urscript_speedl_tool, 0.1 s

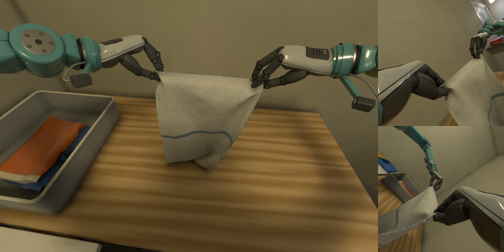R 170 218 359, -51 78 36, -80 -59 14, 0, tips 16 39 125, 22 51 126, 5 50 125. L -77 209 387, 56 79 24, -54 57 -62, 0, tips 14 -39 125, 22 -50 126, 5 -53 126. Base. Head 6 46. Camera 577, 0 72 70, 100 0 0

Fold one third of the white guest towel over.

speedl(in_tool([-0.004, 0.001, 0.002, 0.00, 0.00, 0.00]), a=5) # right
rq_move(255) # right
set_thumb([0.000, 0.000, 0.000]) # right
set_index([0.000, 0.000, 0.000]) # right
set_middle([0.000, 0.000, 0.000]) # right
speedl(in_tool([0.000, 0.000, 0.000, 0.00, 0.00, 0.00]), a=5) # left
rq_move(255) # left
set_thumb([0.000, 0.000, 0.000]) # left
set_index([0.000, 0.000, 0.000]) # left
set_middle([0.000, 0.000, 0.000]) # left
set_base([0.000, 0.000, 0.00])
set_head([0.00, 0.00])
